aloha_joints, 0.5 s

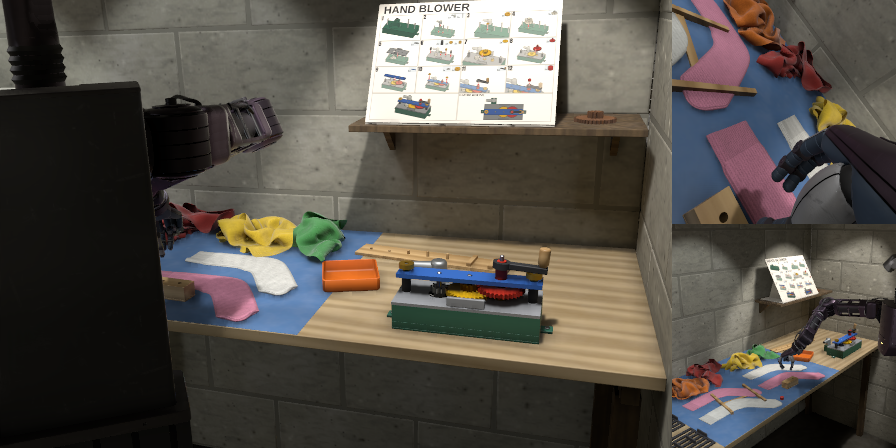R joints 87 36 -112 101 42 -72 98, 546 -147 106, -2 -7 -100, 95 -31 0, 30, tips 13 18 104, 20 61 106, 5 60 105, -8 34 55, -18 33 50. Torso joints 706. Base. Camera -917 -102 579, 92 -27 -29, -30 -95 -4
[1.511, 0.632, -1.959, 1.763, 0.740, -1.261, 1.715, 0.37, 0.013, 0.018, 0.104, 0.020, 0.061, 0.106, 0.005, 0.060, 0.105, -0.008, 0.034, 0.055, -0.018, 0.033, 0.050, 0.706, 0.000, 0.000, 0.000]

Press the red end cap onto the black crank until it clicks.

[1.439, 0.294, -2.008, 1.477, 0.797, -1.257, 1.925, 0.38, 0.012, 0.018, 0.105, 0.020, 0.061, 0.106, 0.005, 0.061, 0.106, -0.008, 0.034, 0.055, -0.018, 0.033, 0.050, 0.705, 0.000, 0.000, 0.001]
